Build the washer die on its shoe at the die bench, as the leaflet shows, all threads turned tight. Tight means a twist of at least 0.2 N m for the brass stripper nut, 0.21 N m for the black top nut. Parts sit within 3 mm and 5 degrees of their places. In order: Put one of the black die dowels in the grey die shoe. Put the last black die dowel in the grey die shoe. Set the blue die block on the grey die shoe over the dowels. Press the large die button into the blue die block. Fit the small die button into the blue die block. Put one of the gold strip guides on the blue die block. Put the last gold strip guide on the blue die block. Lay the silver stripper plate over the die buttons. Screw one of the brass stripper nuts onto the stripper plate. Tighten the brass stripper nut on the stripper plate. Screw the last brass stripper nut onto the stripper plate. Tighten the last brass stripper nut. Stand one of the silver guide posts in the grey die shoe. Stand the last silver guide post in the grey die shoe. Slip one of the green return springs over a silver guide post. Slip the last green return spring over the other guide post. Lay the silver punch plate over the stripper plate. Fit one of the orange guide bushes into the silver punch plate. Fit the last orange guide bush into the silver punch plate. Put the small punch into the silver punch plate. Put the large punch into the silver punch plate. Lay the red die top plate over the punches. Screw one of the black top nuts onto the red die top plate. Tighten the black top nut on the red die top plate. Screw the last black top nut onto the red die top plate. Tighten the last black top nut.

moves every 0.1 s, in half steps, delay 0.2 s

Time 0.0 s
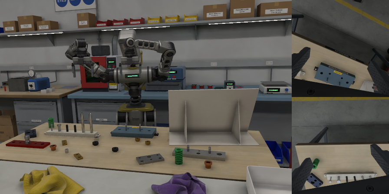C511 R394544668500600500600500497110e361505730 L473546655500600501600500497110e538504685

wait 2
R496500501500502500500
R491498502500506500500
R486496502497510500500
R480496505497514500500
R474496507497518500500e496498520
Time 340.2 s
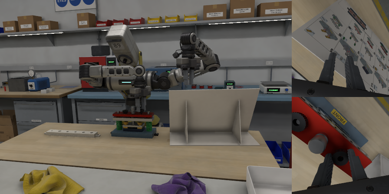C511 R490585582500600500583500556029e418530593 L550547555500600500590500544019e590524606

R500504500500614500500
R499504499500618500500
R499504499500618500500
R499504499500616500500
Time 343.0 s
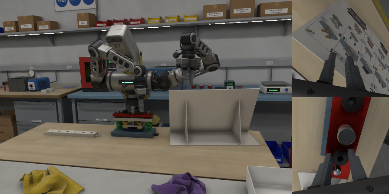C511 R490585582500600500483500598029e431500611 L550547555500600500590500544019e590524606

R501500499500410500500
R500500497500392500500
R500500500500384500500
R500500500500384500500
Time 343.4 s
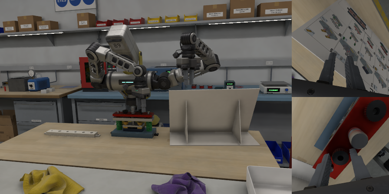C511 R490585582500600500428500569036e427505606 L550547555500600500590500544019e590524606

R500500500500382500500
R500500500500382500500
R500500500500384500500
R500500500500384500500
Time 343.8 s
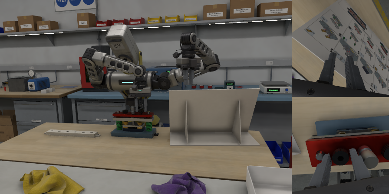C511 R490585582500600500401500487036e422512600 L550547555500600500590500544019e590524606

R500500500500382500500
R500500500500382500500
R500500500500382500500
R500502500500382500500
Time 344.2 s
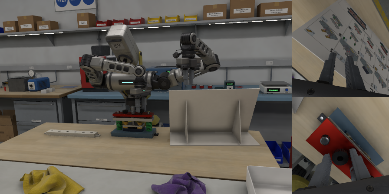C511 R490585582500600500448500415036e420520596 L550547555500600500590500544019e590524606

R500502500500382500500e498520491
R500500500500384500500
R500500500500384500500
R500500500500382500500
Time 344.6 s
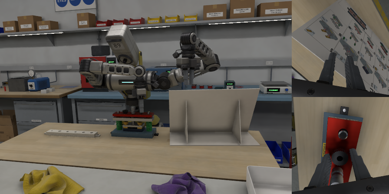C511 R490585582500600500534500406036e419525594 L550547555500600500590500544019e590524606

R500500500500382500500
R500500500500382500500
R500500500500382500500
R501500501500382500500
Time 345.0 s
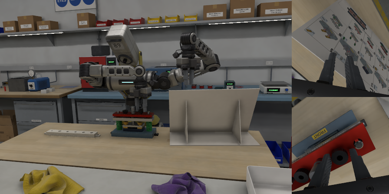C511 R490585582500600500595500468036e418531592 L550547555500600500590500544019e590524606

R500500500500382500500
R500500500500386500500
R500500500500404500500
R500502500500430500464
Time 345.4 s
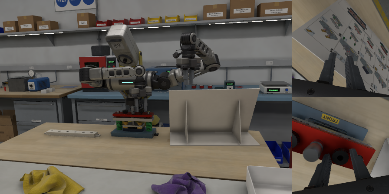C511 R490585582500600500585500553036e418535591 L550547555500600500590500544019e590524606

R500500500500486500500
R500500500500544500500
R500500500500586500500e501480504
R500500500500606500500
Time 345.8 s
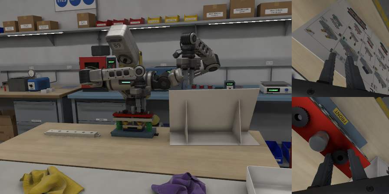C511 R490585582500600500577500564029e418536591 L550547555500600500590500544019e590524606

R500500500500614500500
R500500500500616500500
R500500500500616500500
R500500500500616500500
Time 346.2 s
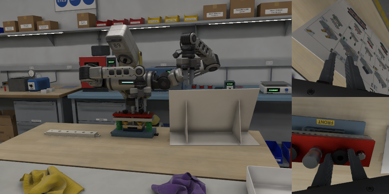C511 R490585582500600500599500485029e418531592 L550547555500600500590500544019e590524606

R500500500500616500500
R501500501500616500500e502474509
R501500501500616500500
R503500500500616500500
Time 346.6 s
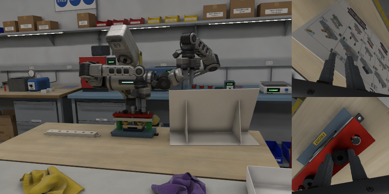C511 R490585582500600500551500414029e419527594 L550547555500600500590500544019e590524606

R501500499500616500500
R501500499500614500500
R501500499500614500500e505468514
R501500499500616500500
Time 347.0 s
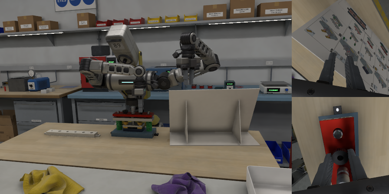C511 R490585582500600500467500405029e420522596 L550547555500600500590500544019e590524606

R501500499500616500500
R501500499499616499500
R501500499500616500500
R501500499500616500500
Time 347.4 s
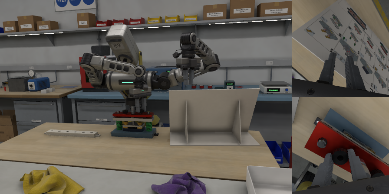C511 R490585582500600500406500465029e421515599 L550547555500600500590500544019e590524606

R501500499499616501500
R501500499499616501500e520464528
R499500499500616500500
R499500499500614500500
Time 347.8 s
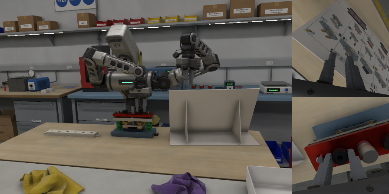C511 R490585582500600500413500550029e425508604 L550547555500600500590500544019e590524606

R499500499499614501500
R499500499499612501500
R499500499500596500500
R499500499500574500500e515486516
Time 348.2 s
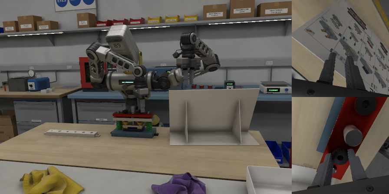C511 R490585582500600500482500598029e430501610 L550547555500600500590500544019e590524606

R499500499500542500500
R499500499500514500500
hold
hold
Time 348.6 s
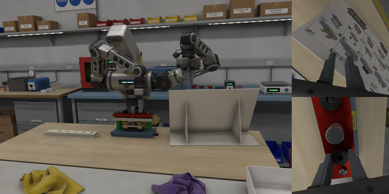C511 R490585582501600500517500599029e432499612 L550547555500600500590500544019e590524606

R500500500499470501510
R500498500499438501507
R500498500500412500500
R500500500500394500500
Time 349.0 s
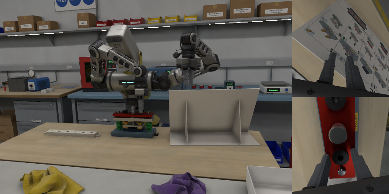C511 R490585582500600500494500600037e431501610 L550547555500600500590500544019e590524606

R500500500500388500500
R500500500500386500500
R500500500500386500500
R500500500500386500500
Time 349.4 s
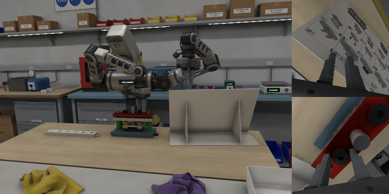C511 R490585582500600500423500563036e425507604 L550547555500600500590500544019e590524606

R500500500500384500500
R500500500500384500500
R500500500500386500500
R500500500500386500500
